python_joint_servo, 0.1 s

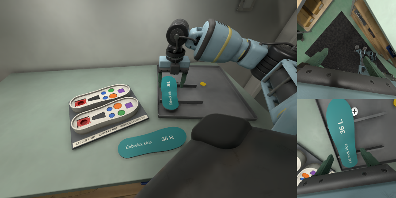R joints 110 74 -70 107 -89 101 77, 457 -423 84, -1 0 -100, -69 -73 1, 84. L joints 38 121 14 99 125 -106 15, 358 480 320, 0 0 -100, 0 -100 0, 110. Torso joints 376. Base. Head -41 44. Camera 187 -54 422, 54 -48 -69, -66 -75 0
right.servo_j([1.913, 1.287, -1.230, 1.871, -1.553, 1.764, 1.337])
right.gripper.move(0.084)
left.servo_j([0.662, 2.111, 0.252, 1.721, 2.188, -1.850, 0.270])
left.gripper.move(0.110)
torso.move(0.376)
base.move(0.000, 0.000, 0.000)
head.move(-0.724, 0.762)

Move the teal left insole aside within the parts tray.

right.servo_j([1.870, 1.289, -1.246, 1.870, -1.582, 1.713, 1.330])
